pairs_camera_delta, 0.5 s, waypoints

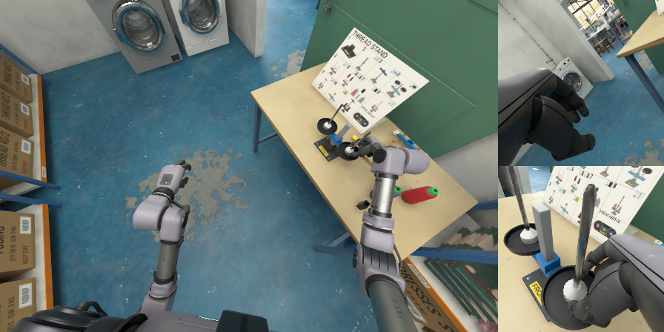R 439 -66 711, -42 19 89, 51 -76 40, 13, tips 14 27 124, 22 66 125, 5 44 67, -11 40 59, -27 38 54. L -247 31 661, 1 -4 100, -10 99 4, 25, tips 15 -27 124, 22 -67 125, 5 -67 125, -11 -40 66, -27 -38 59. Base. Head 9 67. Camera 738, 0 -40 -92

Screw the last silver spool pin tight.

R: position x=-6 y=+3 z=-1 rotation rx=+0.2 ry=+22.0 rz=+51.1 grip=-13 thumb thumb_x=+3 thumb_y=+6 thumb_z=-1 index index_x=-1 index_y=-7 index_z=-2 middle middle_x=+0 middle_y=+1 middle_z=-4 ring ring_x=+0 ring_y=+1 ring_z=-3 little little_x=+0 little_y=+1 little_z=-2 | L: position x=+0 y=+0 z=+0 rotation rx=+0.1 ry=+0.0 rz=+0.0 grip=-1 thumb thumb_x=+0 thumb_y=+0 thumb_z=+0 index index_x=+0 index_y=+0 index_z=+0 middle middle_x=+0 middle_y=+0 middle_z=+0 ring ring_x=+0 ring_y=-1 ring_z=-1 little little_x=+0 little_y=+0 little_z=+0 | base forward=+0 left=+0 turn_left=+0.0
